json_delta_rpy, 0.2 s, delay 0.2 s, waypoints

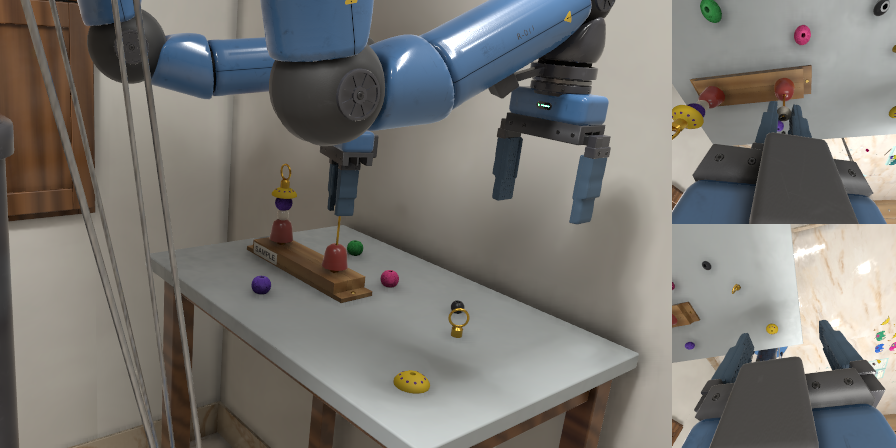R 448 -251 235, 0 0 -100, 0 -100 0, 94. L 454 100 136, 0 0 -100, -30 -95 0, 20. Base. Camera -229 -681 411, 63 73 -28, 77 -63 9

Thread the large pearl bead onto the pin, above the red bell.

{"right": {"position": {"x": 0.1, "y": -0.2, "z": -0.1}}, "left": {"position": {"x": -0.2, "y": -0.2, "z": -46.4}, "rotation": {"roll": 0.0, "pitch": 0.1, "yaw": 0.3}, "grip": 0.17}, "base": {"forward": -0.2, "left": -0.1, "turn_left": 0.1}}
